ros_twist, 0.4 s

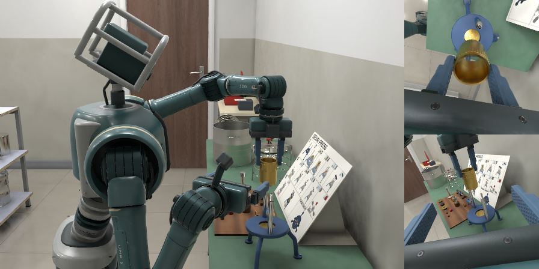R 301 -279 324, 60 79 -7, 79 -61 -3, 110. L 440 -64 295, 0 0 -100, 99 -14 0, 49. Base. Camera 88 -1098 655, 15 96 -26, 99 -15 0

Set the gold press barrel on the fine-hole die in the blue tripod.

right_twist: {linear: {x: 0.000, y: 0.000, z: 0.000}, angular: {x: 0.00, y: 0.00, z: 0.00}}
right_gripper: {position: 0.110}
left_twist: {linear: {x: 0.002, y: -0.025, z: -0.188}, angular: {x: 0.01, y: 0.00, z: 0.12}}
left_gripper: {position: 0.039}
cmd_vel: {linear: {x: 0.000, y: 0.000}, angular: {z: 0.000}}
